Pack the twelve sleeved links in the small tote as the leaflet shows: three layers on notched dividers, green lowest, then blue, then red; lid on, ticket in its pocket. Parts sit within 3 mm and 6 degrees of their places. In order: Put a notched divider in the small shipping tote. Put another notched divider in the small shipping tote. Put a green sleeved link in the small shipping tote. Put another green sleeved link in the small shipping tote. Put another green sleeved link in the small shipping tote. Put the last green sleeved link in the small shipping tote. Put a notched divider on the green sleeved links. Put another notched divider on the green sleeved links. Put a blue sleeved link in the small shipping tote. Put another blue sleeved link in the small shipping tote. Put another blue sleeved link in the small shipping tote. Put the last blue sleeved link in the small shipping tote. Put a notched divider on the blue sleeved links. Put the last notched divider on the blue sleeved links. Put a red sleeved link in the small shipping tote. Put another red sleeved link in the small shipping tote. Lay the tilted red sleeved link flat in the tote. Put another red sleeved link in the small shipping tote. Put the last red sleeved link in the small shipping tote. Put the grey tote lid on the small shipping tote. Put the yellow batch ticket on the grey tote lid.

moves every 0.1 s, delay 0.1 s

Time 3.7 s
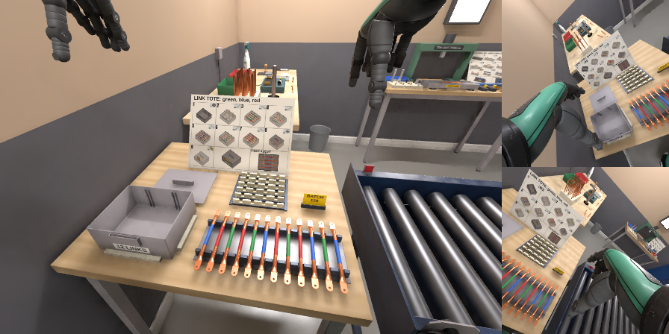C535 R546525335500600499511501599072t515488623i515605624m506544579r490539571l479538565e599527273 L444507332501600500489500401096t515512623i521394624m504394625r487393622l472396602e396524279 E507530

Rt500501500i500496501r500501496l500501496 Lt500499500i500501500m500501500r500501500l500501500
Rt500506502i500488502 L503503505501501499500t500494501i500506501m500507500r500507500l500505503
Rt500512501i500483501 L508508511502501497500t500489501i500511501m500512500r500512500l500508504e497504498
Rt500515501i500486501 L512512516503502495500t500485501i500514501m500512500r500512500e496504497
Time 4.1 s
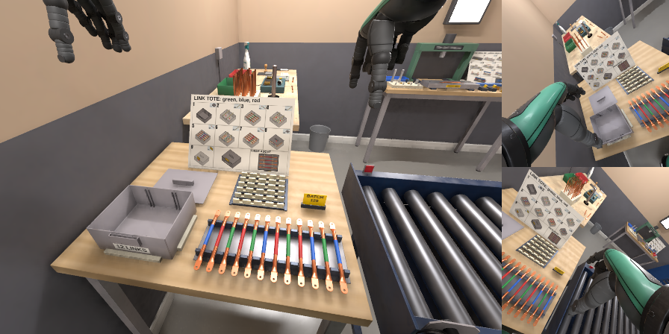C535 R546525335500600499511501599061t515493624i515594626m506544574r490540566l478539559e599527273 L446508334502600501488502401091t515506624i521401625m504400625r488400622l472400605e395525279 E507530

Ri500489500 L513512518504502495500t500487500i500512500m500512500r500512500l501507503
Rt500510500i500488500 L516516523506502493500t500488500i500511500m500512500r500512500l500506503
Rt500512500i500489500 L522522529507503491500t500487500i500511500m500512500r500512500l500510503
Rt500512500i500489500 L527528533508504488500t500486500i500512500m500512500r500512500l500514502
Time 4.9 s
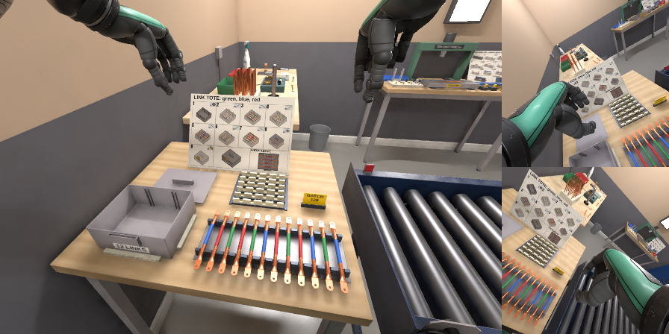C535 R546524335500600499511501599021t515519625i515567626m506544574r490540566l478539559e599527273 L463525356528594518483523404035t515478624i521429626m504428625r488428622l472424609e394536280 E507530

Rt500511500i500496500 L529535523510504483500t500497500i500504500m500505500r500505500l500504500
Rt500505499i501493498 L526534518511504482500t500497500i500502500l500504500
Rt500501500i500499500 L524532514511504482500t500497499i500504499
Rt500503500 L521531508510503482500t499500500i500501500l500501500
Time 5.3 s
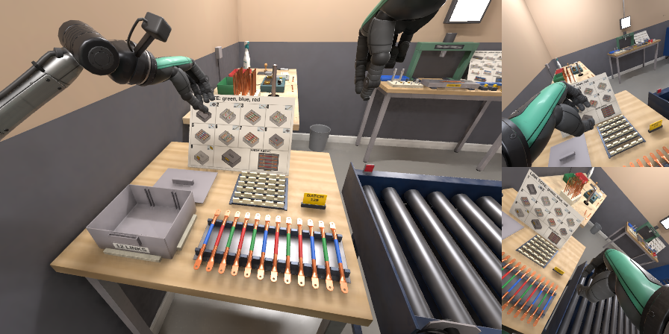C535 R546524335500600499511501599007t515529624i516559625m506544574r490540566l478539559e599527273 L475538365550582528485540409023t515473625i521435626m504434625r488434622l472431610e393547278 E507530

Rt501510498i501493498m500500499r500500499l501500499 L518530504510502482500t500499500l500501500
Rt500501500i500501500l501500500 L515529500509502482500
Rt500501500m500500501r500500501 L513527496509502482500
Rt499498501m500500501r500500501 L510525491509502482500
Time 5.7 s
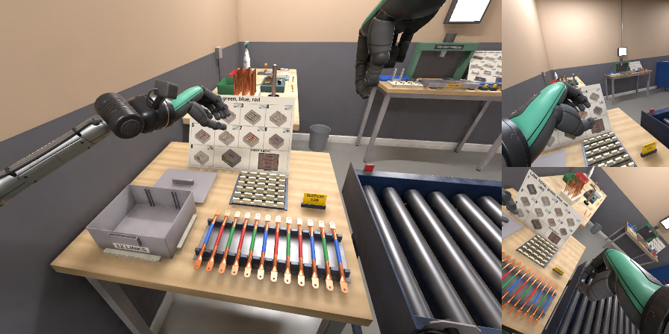C535 R546524335500600499511501599004t515532624i516559625m506544574r490540565l479539559e599527273 L484551367570561536495555417021t515471624i521436626m504435625r488435622l472433610e392561271 E507530

L507525487509501481500
L504523483509501481500
L500522480509501482500
L496520476509500482500
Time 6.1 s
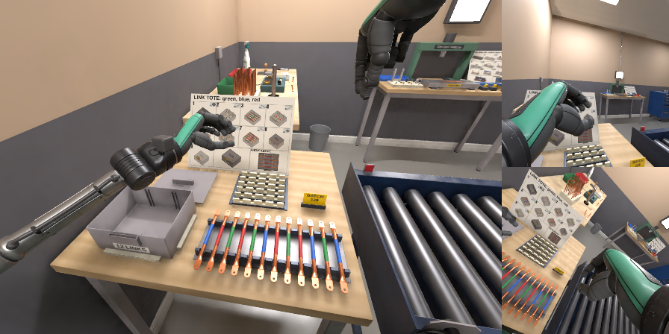C535 R546524335500600499511501599004t515533624i516561625m506544575r490540566l479539559e599527273 L486559361584537541508565425021t515471624i521436626m504435625r488435622l472433610e395579261 E507530

L492520473509499482500
L489519469509498481500
L486518466509498482500
L483517461509498482500
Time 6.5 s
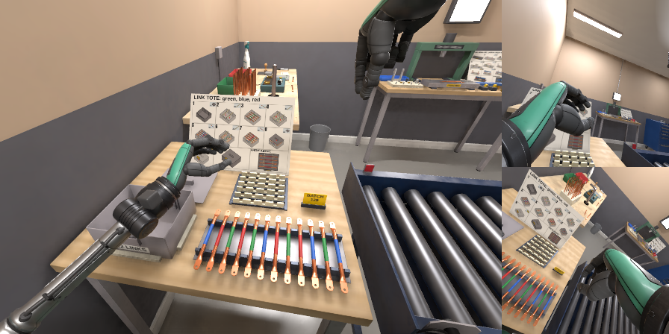C535 R546524335500600499511501599004t515533624i516561625m506544575r490540566l479539559e599527273 L482566349589510545526570433021t515471624i521436626m504435625r488435622l472433610e403596241 E507530

L480516457509498482500
L477515453509497482500
L476514451509496483500
L476512451509496484500
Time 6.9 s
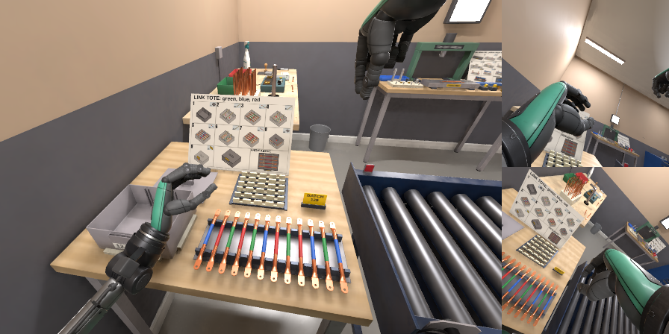C535 R546524335500600499511501599004t515533624i516561625m506544575r490540566l479539559e599527273 L473572331586484548545569444021t515471624i521436626m504435625r488435622l472433610e408601219 E507530

L476510451508497485500
L476509450508497487500e507491456
L476508450507496488500
L476507449507496488500
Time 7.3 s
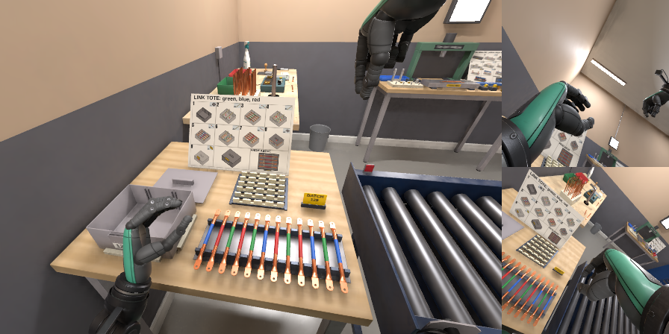C535 R546524335500600499511501599004t515533624i516561625m506544575r490540566l479539559e599527273 L464575310579464550559566454021t515471624i521436626m504435625r488435622l472433610e411597201 E507530

L477506449507495489500
L477506449506495489500
L478505450505494490500
L478505451504494490500
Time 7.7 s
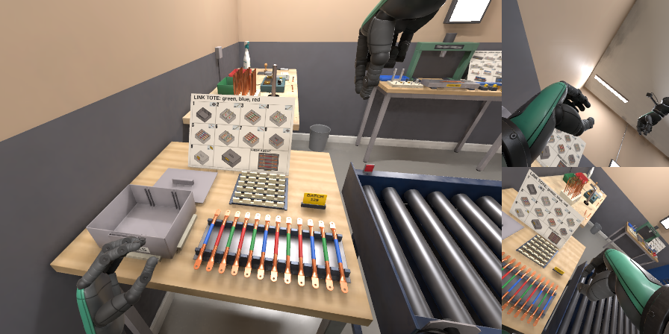C535 R546524335500600499511501599004t515533624i516561625m506544575r490540566l479539559e599527273 L455577292570451551570560462021t515471624i521436626m504435625r488435622l472433610e412591189 E507530

L479505453503493490500
L482505461501493490500
L486504471500493491500
L490504482499494493500
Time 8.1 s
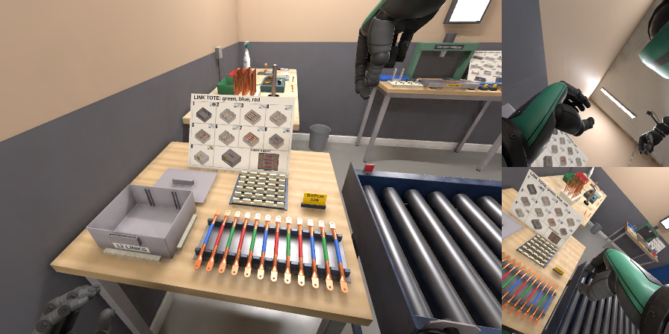C535 R546524335500600499511501599004t515533624i516561625m506544575r490540566l479539559e599527273 L446578273557441557581551471021t515471624i521436626m504435625r488435622l472433610e417580174 E507530

L494503491499496495500
L497502497
hold
hold
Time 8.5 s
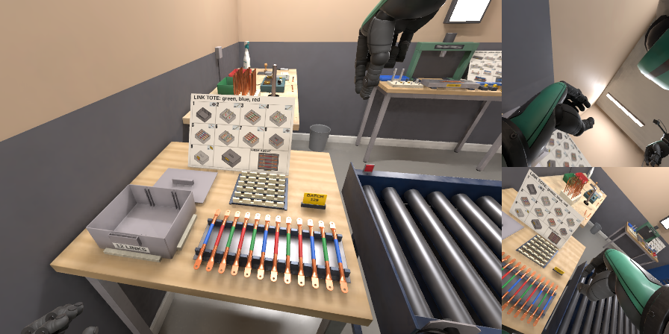C535 R546524335500600499511501599004t515533624i516561625m506544575r490540566l479539559e599527273 L445579271552439559584547474021t515471624i521436626m504435625r488435622l472433610e418578172 E507530

L500500500
B502505503
B506515509
L498500501500500499500 B511530517
B515543525
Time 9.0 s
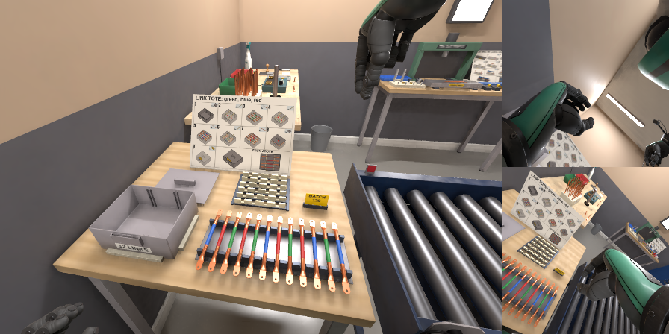C535 R547524340499600500511500599004t515533624i516561625m506544575r490540566l479539559e599527279 L445578276553439559584547474021t515471624i521436626m504435625r488435622l472433610e418578178 E507530

B518554531
B520559535
B520561535
B519558534
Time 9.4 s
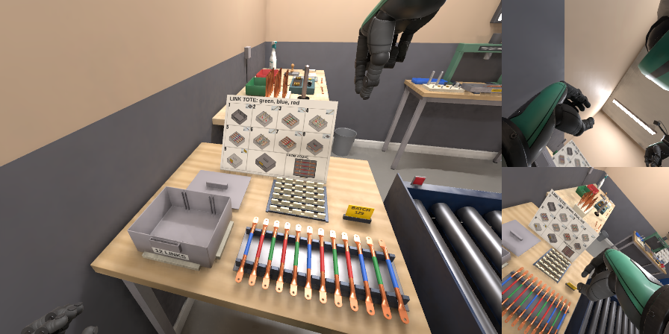C535 R543525341500600499511501599004t515533624i516561625m506544575r490540566l479539559e597527279 L442580277551438559585546474021t515471624i521436626m504435625r488435622l472433610e417579178 E507530

B517551530
B514540524
B510527516
B505513508
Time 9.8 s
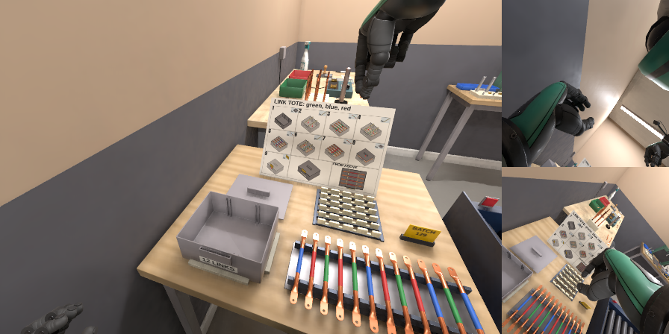C534 R542524341500600499510501599004t515533624i516561625m506544575r490540566l479539559e596526280 L442579276551438560585546475021t515471624i521436626m504435625r488435622l472433610e417578177 E507530

hold
hold
hold
hold
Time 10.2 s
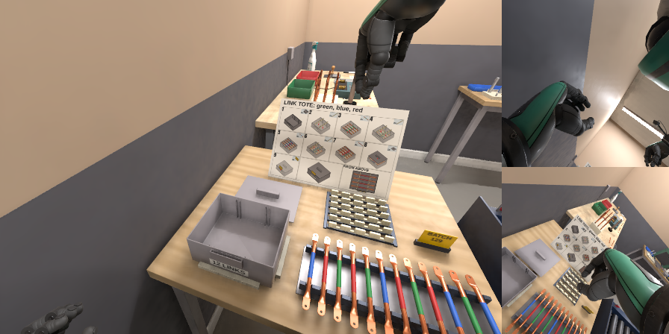C535 R547525341499600500512500599004t515533624i516561625m506544575r490540566l479539559e599527278 L445579278553438558584547473021t515471624i521436626m504435625r488435622l472433610e417579180 E507530

hold
E493508
E473531
E450558
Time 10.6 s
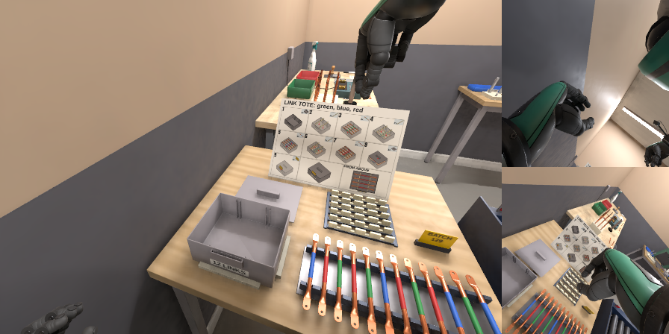C535 R546525341500600499512501599004t515533624i516561625m506544575r490540566l479539559e599527278 L444580278553438558584546473021t515471624i521436626m504435625r488435622l472433610e417579180 E506530

E435575
E440570
hold
hold
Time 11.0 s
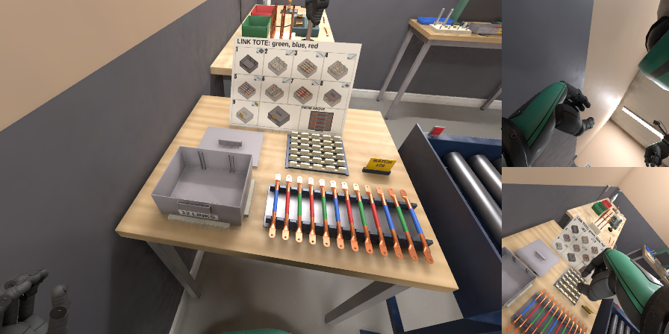C547 R526517352500600499493501600004t515533624i516561625m506544575r490540566l479539559e589520301 L438572271540438568588546490021t515471624i521436626m504435625r488435622l472433610e430571169 E494544

hold
hold
hold
hold
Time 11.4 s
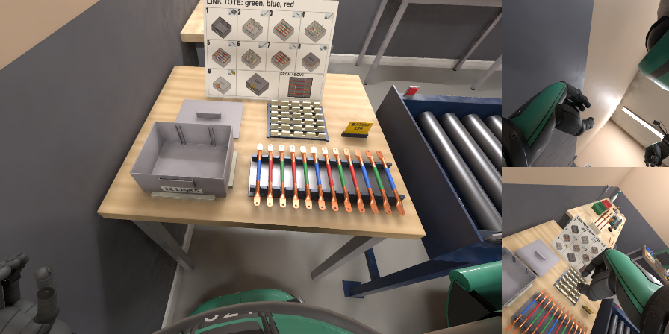C554 R510515353500600499481501598004t515533624i516561625m506544575r490540566l479539559e579518309 L432570261532438572589546500021t515471624i521436626m504435625r488435622l472433610e436570159 E490549

hold
R501501501
R503507505500501501500
R506520514501504502500
R511538525501507502500
R518555533502510503500
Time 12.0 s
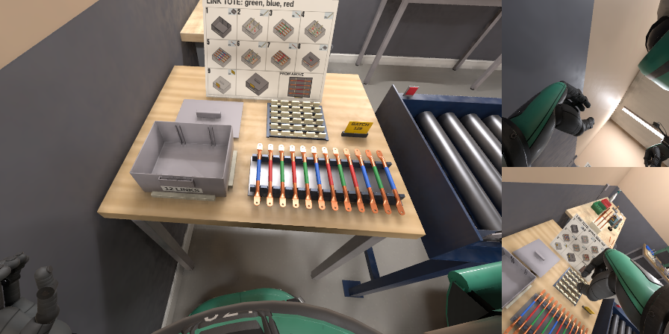C554 R511520356498600500485499599004t515533624i516561625m506544575r490540566l479539559e582523309 L432570261532438572589546500021t515471624i521436626m504435625r488435622l472433610e436569160 E490549

R524571536502511503500
R530583532503511502500
R533590525503509500500
R535591516504507499500
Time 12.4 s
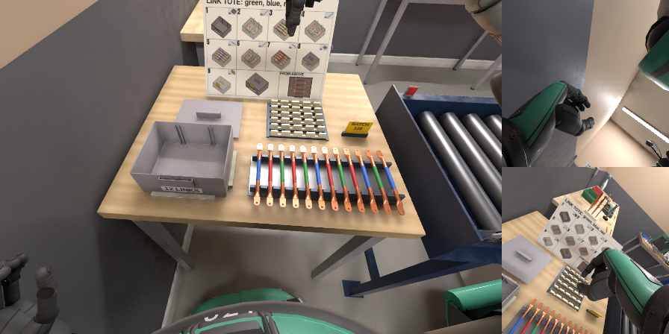C554 R521550370496600503499497600004t515533624i516561625m506544575r490540566l479539559e592538303 L432570261532438572589546500021t515471624i521436626m504435625r488435622l472433610e436569159 E490549

R534586506504505498500
R531576498503503497500
R525563492
R518546491501501498500
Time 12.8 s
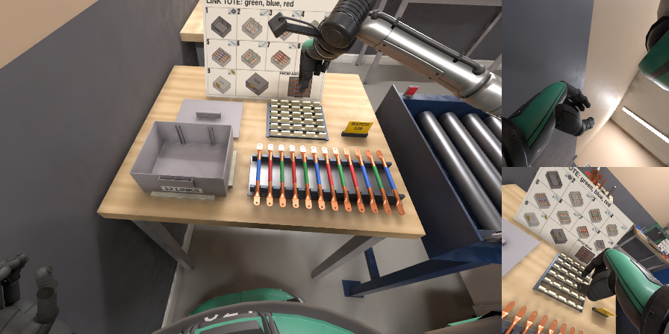C554 R534583372499600507505493600004t515533624i516561625m506544575r490540566l479539559e603548293 L432570261532438572589546500021t515471624i521436626m504435625r488435622l472433610e436569159 E490549

R511527493
hold
R501502500
hold
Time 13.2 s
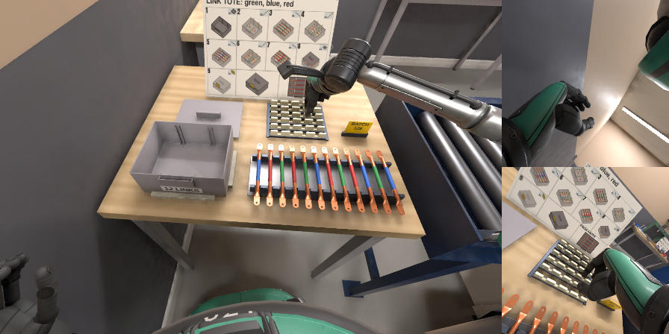C554 R538592370500600508505492600004t515533624i516561625m506544575r490540566l479539559e605550290 L432570261532438572589546500021t515471624i521436626m504435625r488435622l472433610e436569159 E490549

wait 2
R499499498500499500500
R497501497
R496513496
R495526496500499501500
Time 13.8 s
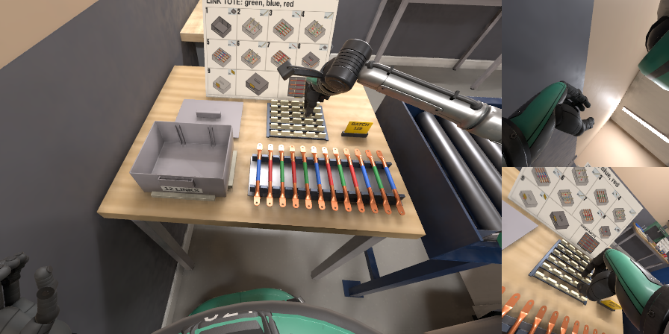C554 R537593369500600508505492600004t515533624i516561625m506544575r490540566l479539559e605551290 L432570261532438572589546500021t515471624i521436626m504435625r488435622l472433610e436569159 E490549

R496533498
R498531500
R499523501
R499514501
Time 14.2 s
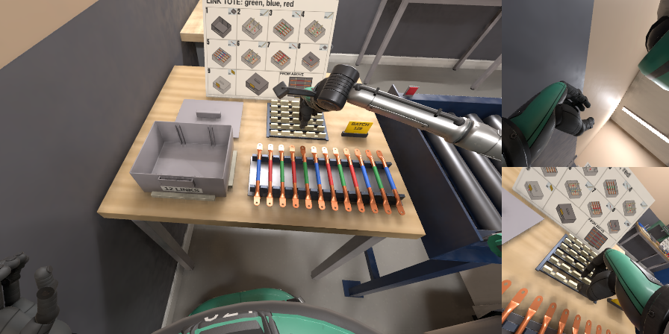C554 R536604368499600508504492600004t515533624i516561625m506544575r490540566l479539559e604554289 L432570261532438572589546500021t515471624i521436626m504435625r488435622l472433610e436569159 E490549

hold
hold
hold
R500503500
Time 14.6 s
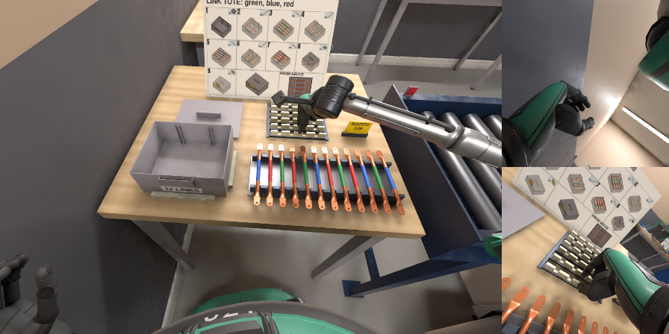C554 R536607369499600508504492600004t515533624i516561625m506544575r490540566l479539559e604555289 L432570261532438572589546500021t515471624i521436626m504435625r488435622l472433610e436569159 E490549

R500507500
R500511500499500499500
R500512500
R499512500
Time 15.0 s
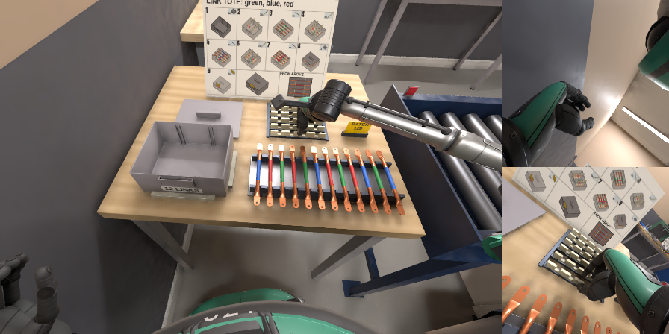C554 R536611369500600507504493600004t515533624i516561625m506544575r490540566l479539559e603557289 L432570261532438572589546500021t515471624i521436626m504435625r488435622l472433610e436569159 E490549

R499510501
R500506501
R500503501
hold
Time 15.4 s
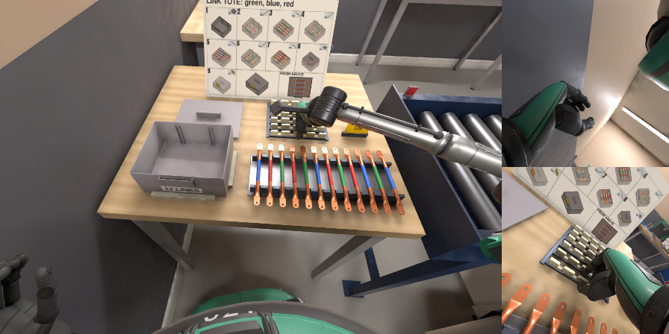C554 R536614369500600507504493600004t515533624i516561625m506544575r490540566l479539559e602558289 L432570261532438572589546500021t515471624i521436626m504435625r488435622l472433610e436569159 E490549

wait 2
Rt500506500i500496500
hold
Rt500506500i500495500
Rt500505500i501495500
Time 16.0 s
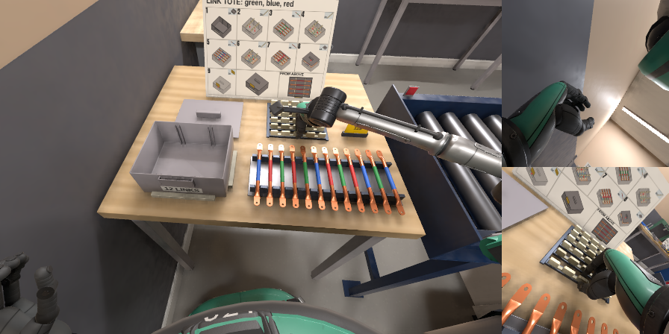C554 R535614369500600507504493600000t515537625i516558625m506544575r490540566l479539559e602558289 L432570261532438572589546500021t515471624i521436626m504435625r488435622l472433610e436569159 E490549

Rt500501500i500497500
Rt501505498i501496498m500500499r500500499
Rt501509496i501492496m500500497r500500497l500500498
Rt501511496i502491496
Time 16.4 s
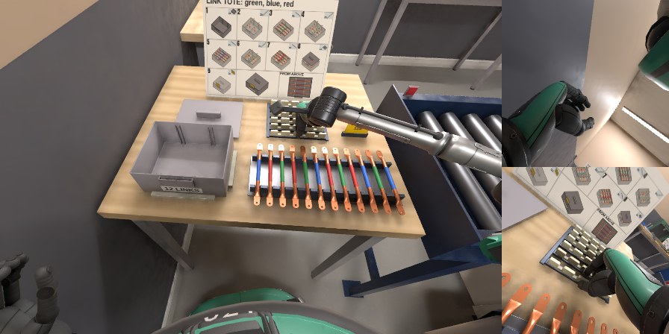C554 R535614369500600507504493600000t515538625i516556626m506544574r490540566l479539559e602558289 L432570261532438572589546500021t515471624i521436626m504435625r488435622l472433610e436570159 E490549

R500497500m500500497r500500497l501500497
R500491499m500500497r500500497e502494501
R500489499m500500497r500500497l501500498
R500493500m500500497r500500497l500500498
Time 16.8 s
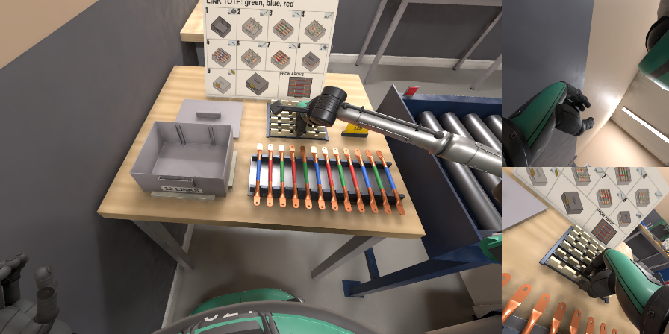C554 R536612369500600507504493600000t515539624i517556625m506544570r490540562l479539556e603556289 L432570261532438572589546500021t515471624i521436626m504435625r488435622l472433610e436569159 E490549

R500499500500500500500
Rm500500497r500500497l500500498
hold
Rm500500497r500501498l501499500
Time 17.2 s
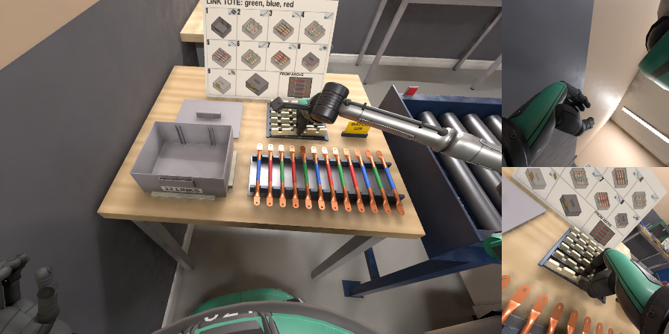C554 R536612369500600508504492600000t515539624i517556625m506544566r491540559l479539553e603556289 L432570261532438572589546500021t515471624i521436626m504435625r488435622l472433610e436570160 E490549

hold
Rm500500499
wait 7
R499495499
R498489499500499500500
R493480497500495500500
